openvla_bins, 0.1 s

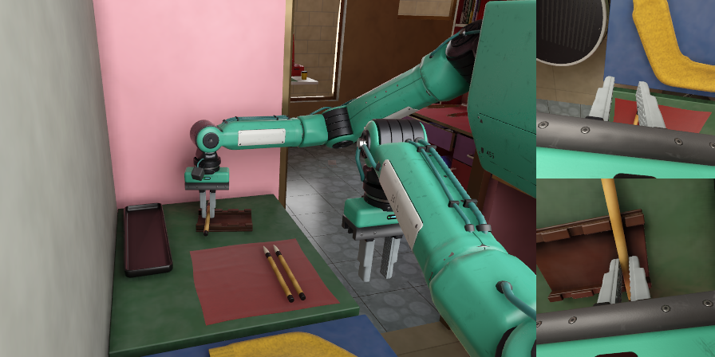R -159 90 1128, -3 93 36, -100 0 -8, 10. L 170 146 674, -3 93 36, -96 7 -26, 28. Base. Camera 1287, 2 -93 -37

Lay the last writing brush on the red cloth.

128 121 125 128 128 128 17 127 128 130 128 128 128 64 128 128 128
